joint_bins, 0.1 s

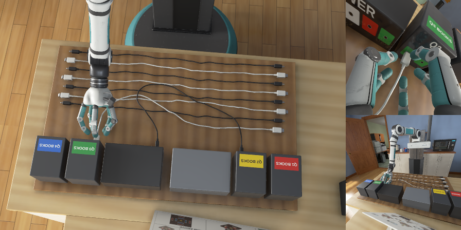R joints 30 76 89 -36 -48 118, 702 -248 59, 87 0 -50, -15 -95 -27, 46, tips 0 -31 146, 33 -11 147, 18 25 147, -19 25 147, -30 -10 147. Torso joints 852. Base. Camera 1074 31 1412, -31 -2 -95, -7 100 0

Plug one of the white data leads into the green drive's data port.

128 128 128 128 128 128 75 128 128 128 127 128 128 128 128 128 128 128 128 129 128 128 128 128 128 128
